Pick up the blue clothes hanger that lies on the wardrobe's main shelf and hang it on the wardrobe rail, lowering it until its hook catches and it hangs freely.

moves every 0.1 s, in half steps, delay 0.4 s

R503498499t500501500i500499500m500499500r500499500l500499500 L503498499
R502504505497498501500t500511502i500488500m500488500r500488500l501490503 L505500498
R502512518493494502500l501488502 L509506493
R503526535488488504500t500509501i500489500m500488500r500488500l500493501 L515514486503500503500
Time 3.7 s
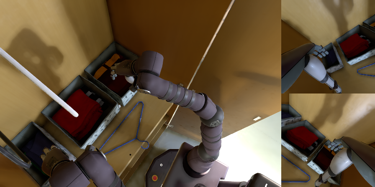C566 R483690345500600500414500551114t515476637i521609641m504609641r487610636l472611618e575691306 L433683261500600500586500449114t515524637i521391641m504391640r487390636l472389618e505694207

R504536548483484507500t500506500m500495500r500495500l500496500 L524524479
R512554557478480509500t500502500i500499500m500500499r500496500l500497500 L535534472504500506500
R522572559476480513500t500513502i500494500m500497500 L544544467506500506500
R535592551478482514500t500503501i500499500m500499500 L547550464506500506500
R547606534483486513500t500511501i500495500m500496500 L550554460506498506500
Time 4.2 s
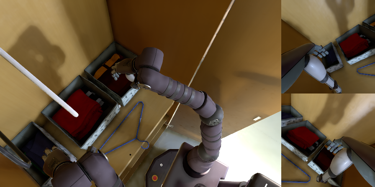C566 R483693348499600496412501548092t515488639i521595641m504595641r488596636l473599621e575692307 L434685260499600500586501449114t515524637i521391641m504391640r487390636l472389618e507693203

R555614513490492511500t500495499i500501500m500499500 L547552464506498506500
R556618497495498509500 L542548464506500506500
R557620482502506507500 L533538472
R554620473506510502500 L524526479503500503500
R549618464509516499500 L515516486
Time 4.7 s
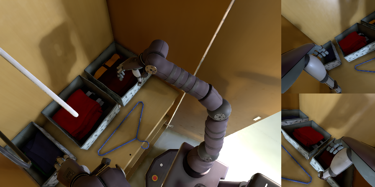C566 R488710358493598480407501535077t515499641i521591641m504592640r488593636l473596621e584692313 L442694254495600504586506449114t515524637i521391641m504391640r487390636l472389618e520689182

R542616460513520494500
R534612457514522490500
R526608456516524484500
R518600462517524483500
R509586467515524482500
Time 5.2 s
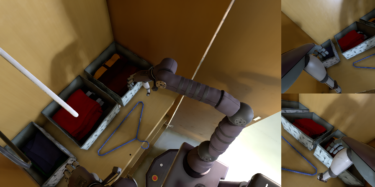C566 R498735354489598483409497541085t515492640i521592641m504592640r488593636l473596621e604690306 L448701250492599506586510450114t515524637i521391641m504391640r487390636l472389618e531689171

R502570475514522486500
R498554480511518487500
R498536487507512492500
R501518492504506495500
hold
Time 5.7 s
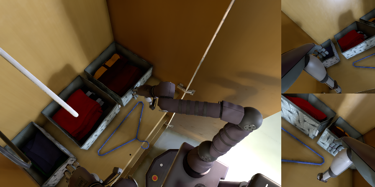C566 R503756347498600495417501556085t515492640i521592641m504592640r488593636l473596621e612689301 L448701249492599506586510450114t515524637i521391641m504391640r487390636l472389618e532689171

hold
hold
hold
hold
L503498499
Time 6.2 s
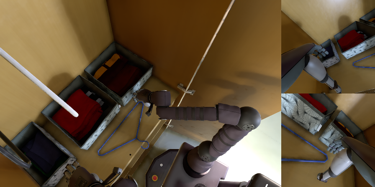C566 R503762345503600499421503561085t515492640i521592641m504592640r488593636l473596621e610689301 L448701249492599506586510450114t515524637i521391641m504391640r487390636l472389618e532689171

R503496499 L503496499
hold
hold
L503498499
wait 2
R495516502
R488532504
R485542505
R488540504
R492532504
R499522502
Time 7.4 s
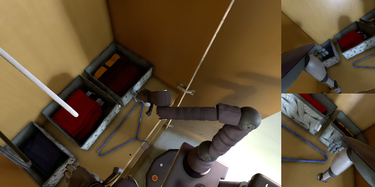C566 R503762345503600499421503561085t515492640i521592641m504592640r488593636l473596621e610689301 L448701249492599506586510450114t515524637i521391641m504391640r487390636l472389618e532689171

R506512496500502500500
R513504488500504500500
R520498479498508499500
R529498472498510499500
R537496462496514499500
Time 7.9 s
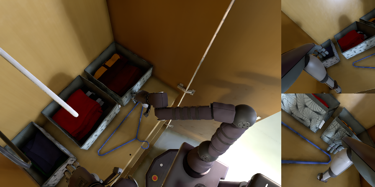C566 R501769346503600499421503561085t515492640i521592641m504592640r488593636l473596621e606689304 L448701249492599506586510450114t515524637i521391641m504391640r487390636l472389618e532689171

R544496454496518499500
R550496443494522498500
R552496438493524495500
R553496434493526495500
R549496433493526495500
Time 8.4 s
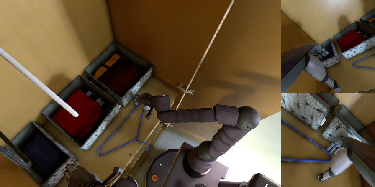C566 R505770342503600497424504565085t515492640i521592641m504592640r488593636l473596621e610689301 L448701249492599506586510450114t515524637i521391641m504391640r487390636l472389618e532689171

R548496430493526495500
R542496428494526494500
R541496425494526494500
R537496424494526494500
R535496425494526494500
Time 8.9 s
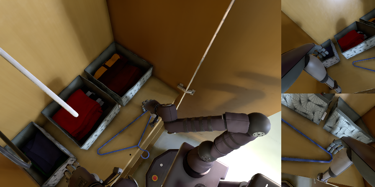C566 R515769330504600493437508577085t515492640i521592641m504592640r488593636l473596621e619690294 L448701249492599506586510450114t515524637i521391641m504391640r487390636l472389618e532689171

R532496427494528494500
R529498425494530492500
R526500426494532492500
R522500427494534492500
R518502430495534490500
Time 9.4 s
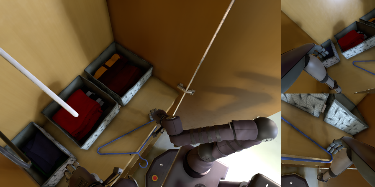C566 R523769314506599488453514587085t515492640i521592641m504592640r488593636l473596621e625691290 L448701249492599506586510450114t515524637i521391641m504391640r487390636l472389618e532689171

R514502437497532490500
R509500446496528492500
R505500457498522495500
R503498467498516495500
hold
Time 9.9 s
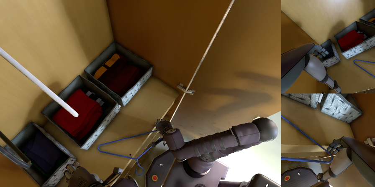C566 R529769299507598483475519595085t515492640i521593641m504592640r488593636l473596621e624691290 L448701249492599506586510450114t515524637i521391641m504391640r487390636l472389618e532689171

hold
hold
R503500499
hold
hold
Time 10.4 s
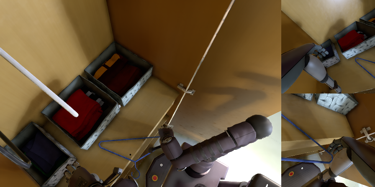C566 R530769290509598480491521597085t515492640i521593641m504592640r488593636l473596621e619689292 L448701249492599507586510450114t515524637i521391641m504391640r487390636l472389618e532689171

hold
R493508495496496505500
R486518493493492508500
R477530488489488513500
R473536486488486515500
R471538486486484516500
R471538486488484517500
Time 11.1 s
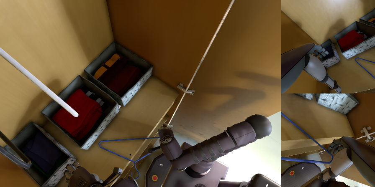C566 R529769290508597479490522597085t515492640i521593641m504592640r488593636l473596621e619689293 L448701249492599507586510450114t515524637i521391641m504391640r487390636l472389618e532689171

R477530488488488515500
R484522490492492510500
R491512495495496507500
hold
hold
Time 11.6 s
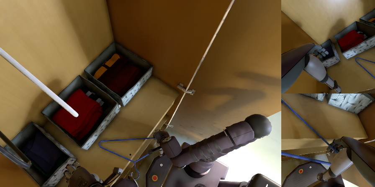C566 R523777286501596471477528593085t515492640i521593641m504592640r488593636l473596621e618689293 L448701249492599507586510450114t515524637i521391641m504391640r487390636l472389618e532689171

hold
hold
Rt502513500i500483500m500486500r500484500l499489502
Rt503525503m499488502r499485500l499485502
Rt504536501i500486500m499488502r499486500l500487501
Rt504537497m500488501r500487500l500491500
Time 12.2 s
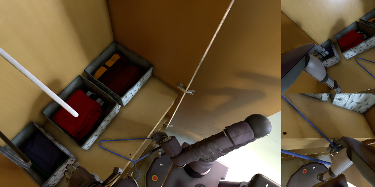C566 R521779285498595468474530592085t515492640i521593641m504592640r488593636l473596621e618689293 L448701249492599507586510450114t515524637i521391641m504391640r487390636l472389618e532689171

Rt503528495m501486499r501488500l500494499
Rt504529493i500496499m501486498r501491500l500495498
Rt504533491i500489499l500496498
Rt503534489i499484499r500499500l501497499
Rt502534488i499483499m500497500l501496499
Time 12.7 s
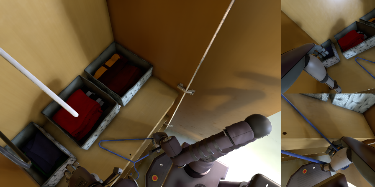C566 R521779285498595468474530592034t519527641i521576641m503575642r487574636l472580622e618689293 L448701249492599507586510450114t515524637i521391641m504391640r487390636l472389618e532689171

Rm499496499l501496500
Rm499495499l501495500
hold
hold
hold
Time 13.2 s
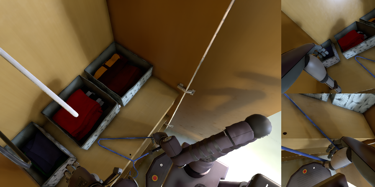C566 R521779285498595468474530592023t520534641i521581640m504562641r488565636l473574620e619689293 L448701249492599507586510450114t515524637i521391641m504391640r487390636l472389618e532689171

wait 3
L502496501
R499492502e496490499 L502490501e503492499
R499482502e496480499 L502480501e503480499
R500468500e496466501 L501468498e503466499
R502456501e497456501 L503456499e501456498
R503444499e500450500 L502444501e500448500
R502434501e504446499 L502434501e497446503
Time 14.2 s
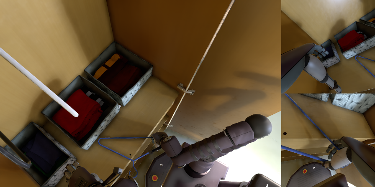C566 R521778285498595468474530592022t521534641i521581640m503561640r488565636l473573620e619689293 L448700249492599507586510450114t515524637i521391641m504391640r487390636l472389618e532689171

R500434500e503446499 L500434500e497444503
R500436500e503446499 L500436500e497444501
R500440500e501444498 L502440501e500444500
R503442499e501444498 L503442499e500444500
R503442499e500444500 L503442499e501444498
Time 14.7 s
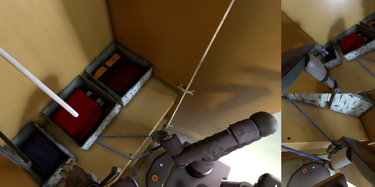C566 R521768285498595468474530592022t521533641i521581640m503561640r488565636l473572620e619680293 L448690249492599507586510450114t515524637i521391641m504391640r487390636l472389618e532680171

R503446499e500444500 L503446499e501444498
R500444500e500444500 L502444501e501444498
R500444500e500444500 L500444500e500444500
R500444500e500444500 L500444500e500444500
R502444501e500444500 L500444500e500444500
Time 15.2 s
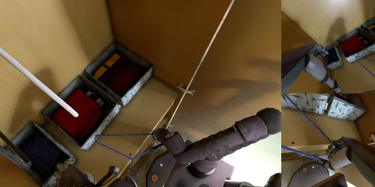C566 R521756285498595468474530592022t521533641i521581640m503561640r488565636l473572620e619669293 L448677249492599507586510450114t515524637i521391641m504391640r487390636l472389618e531669171

R502442501e500444500 L502442501e500444500
R502442501e500444500 L503442499e500444500
R500444500e500444500 L503444499e503444499
R501444498e500444500 L503444499e503444499
R503444499e500444500 L502444501e503444499
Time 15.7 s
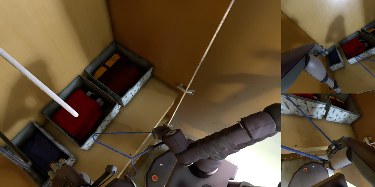C566 R521745285498595468474530592022t521533641i521581640m503561640r488565636l473572620e619657293 L448666249492599507586510450114t515524637i521391641m504391640r487390636l472389618e531657171

R503444499e500444500 L502444501e501444498
R502442501e501444498 L502442501e500444500
R500444500e500444500 L502442501e500444500
R500444500e500444500 L501444498e500444500
R502448501e500444500 L500448500e503444499
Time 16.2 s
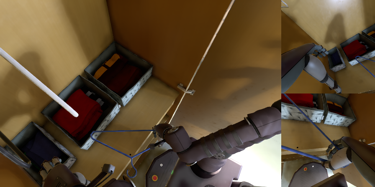C566 R521733285498595468474530592022t521533641i521581640m503561640r488565636l473572620e619646293 L448654249492599507586510450114t515524637i521391641m504391640r487390636l472389618e531645171

R502454501e497444501 L502454501e504444495
R502464501e496452501 L502464501e506454496
R500476500e497468501 L503476499e504470495
hold
hold
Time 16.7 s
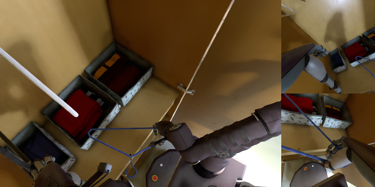C566 R521722285498595468474530592022t521533641i521581640m503561640r488565636l473572620e619634293 L448643249492599507586510450114t515524637i521391641m504391640r487390636l472389618e531634171

R503496499 L502496501
hold
hold
hold
R495482502495502502500
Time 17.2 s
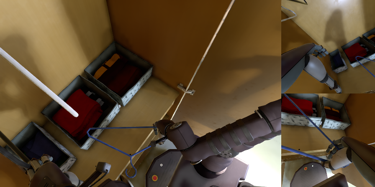C566 R521718285498595468474530592022t521533641i521581640m503561640r488565636l473572620e618628293 L448640249492599507586510450114t515524637i521391641m504391640r487390636l472389618e532628170

R487466506490506503500
R477444511485510505500
R470428513480514508500
R464412517475518510500
R465402521473520512500
R466398524471520511500
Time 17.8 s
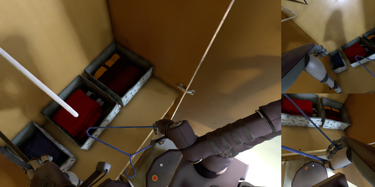C566 R520716286497594466475532591022t521533641i521581640m503561640r488565636l473572620e619628293 L448640249492599507586510450114t515524637i521391641m504391640r487390636l472389618e532628171

R468396525470520513500
R468396525468520512500
R470394525467520514500
R472394524467520514500
R474394525467518514500
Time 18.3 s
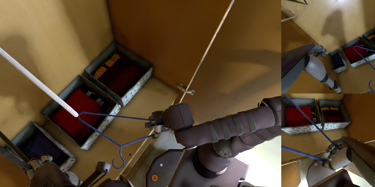C566 R513699288486587452483546587022t521533641i521581640m503561640r488565636l473572620e619628293 L448640249492599507586510450114t515524637i521391641m504391640r487390636l472389618e532628170

R476394521467518516500
R476394521467518516500
R476392519467516516500
R477392517469516517500
R478392515469514517500
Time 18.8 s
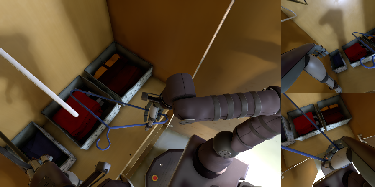C566 R506676293471572437490563577022t521533641i521581640m503561640r488565636l473572620e618628294 L448640249492599507586510450114t515524637i521391641m504391640r487390636l472389618e532628170

R478392514469514517500
R479390512467514516500
R478390509467512516500
R478388507469512517500
R477388505468510518500
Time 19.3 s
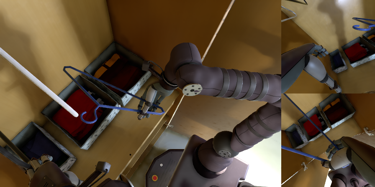C566 R500654296456552427491578561022t521533641i521581640m503561640r488565636l473572620e614628297 L448640249492599507586510450114t515524637i521391641m504391640r487390636l472389618e532628170

R478386503468510518500
R477386500468508518500
R475386498468506518500
R476386496470506519500
R476386496470506519500
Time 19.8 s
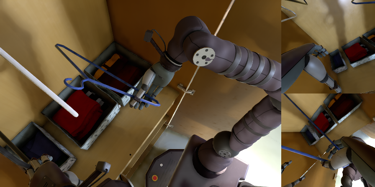C566 R494630298445529422486589543022t521533641i521581640m503561640r488565636l473572620e609627300 L448640249492599507586510450114t515524637i521391641m504391640r487390636l472389618e532628171

R476386496470506519500
R476386496468506518500
R475386493467504520500
R475386493467504520500
R475388493469504521500
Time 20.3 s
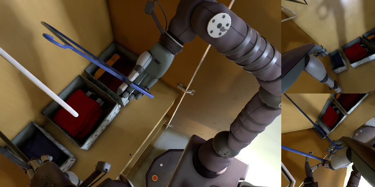C566 R488605298438505421477594524022t521534641i521581640m503561640r488565636l473572620e601627304 L448640249492599507586510450114t515524637i521391641m504391640r487390636l472389618e532628171

R479396495470502519500
R482408496472502518500
R486424497478502515500
R491442497483500511500
R495462496489500507500
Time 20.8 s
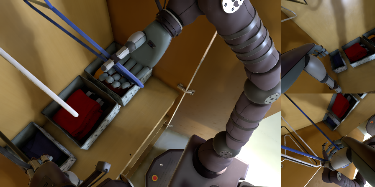C566 R482581297437479425465594504022t521534641i521581640m503561640r488565636l473572620e590628307 L448640249492599506586510450114t515524637i521391641m504391640r487390636l472389618e532628171

R499482497494500504500
hold
hold
hold
hold
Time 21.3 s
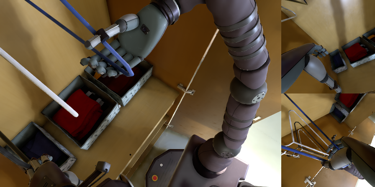C566 R479565297439463430457590490022t521534641i521581640m503561640r488565636l473572620e581629308 L448640249492599506586510450114t515524637i521391641m504391640r487390636l472389618e532628171

hold
hold
R506496496
hold
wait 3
R497496503
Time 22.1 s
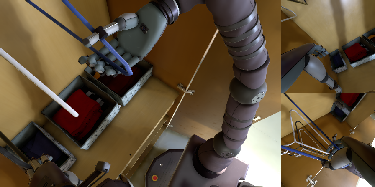C566 R479564297439461431456589489022t521534641i521581640m503561640r488565636l473572620e581629308 L448640249492599506586510450114t515524637i521391641m504391640r487390636l472389618e532628171

R490496509
R484496516
R481496517
R481498517
R485500514
R487504512
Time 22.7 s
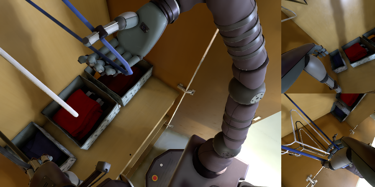C566 R479564297439461431456589489022t521534641i521581640m503561640r488565636l473572620e579630308 L448640249492599506586510450114t515524637i521391641m504391640r487390636l472389618e532628171

R491506507
R494508506
R496512505
R496514505
R496516505
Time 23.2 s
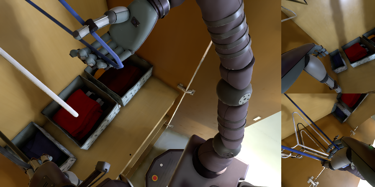C566 R474564300439461431456589489022t521534641i521581640m503561640r488565636l473572620e571631307 L448640249492599506586510450114t515524637i521391641m504391640r487390636l472389618e532628171

R497516503
R497518503
R499522502
R499524502
R502524501
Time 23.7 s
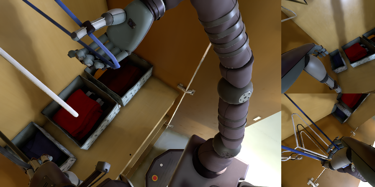C566 R473567302439461431456589489022t521534641i521581640m503561640r488565636l473572620e573631309 L448640249492599507586510450114t515524637i521391641m504391640r487390636l472389618e532628170

R502520501
hold
hold
hold
hold
